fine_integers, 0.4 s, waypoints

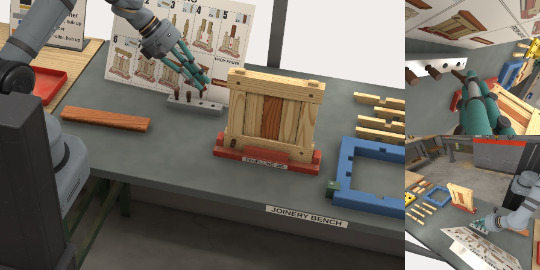R 571 -242 901, 0 -71 -71, 87 -35 35, 16. Base. Camera -828 -593 1914, 74 18 -64, 26 -97 3
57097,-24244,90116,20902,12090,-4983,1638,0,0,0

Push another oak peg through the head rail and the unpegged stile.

53120,-29361,103055,22015,8479,-476,1457,-1,16,0
